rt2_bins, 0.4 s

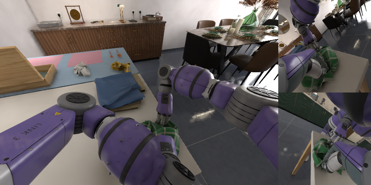R 488 -92 815, -7 1 -100, -99 13 7, 0, tips 14 46 121, 18 58 125, 4 55 123, -13 54 122. L 337 -77 815, 7 0 -100, -100 6 -7, 0, tips 15 -52 119, 23 -55 124, 4 -54 123, -13 -53 122. Base. Head 4 42. Camera 187 6 1257, 74 5 -67, 7 -100 0

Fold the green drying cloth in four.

0 128 128 139 128 128 119 255 128 129 127 128 128 128 128 128 128 128 128 128 134 128 139 128 126 124 255 128 124 128 127 132 128 128 133 128 128 131 128 128 128 128 128 128
